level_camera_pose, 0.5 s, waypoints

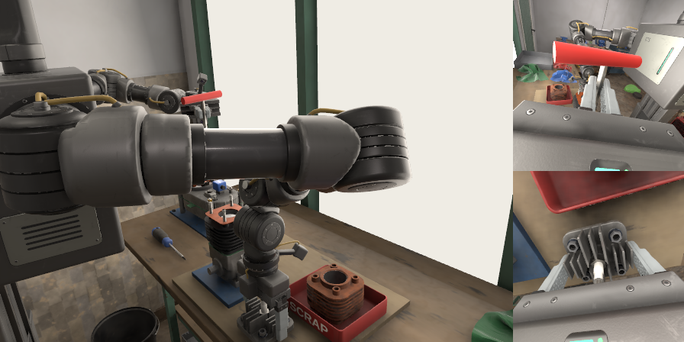R -16 530 619, 0 100 0, 60 0 -80, 92. L -152 172 1001, 25 0 -97, -97 0 -25, 9. Base. Camera 565, -2 32 95, 100 6 0
R496632405500600500560500420092 L462543500525500403403500475009 B500500500

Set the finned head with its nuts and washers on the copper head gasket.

R494582408500600500560500420082 L462543500525500403403500475004
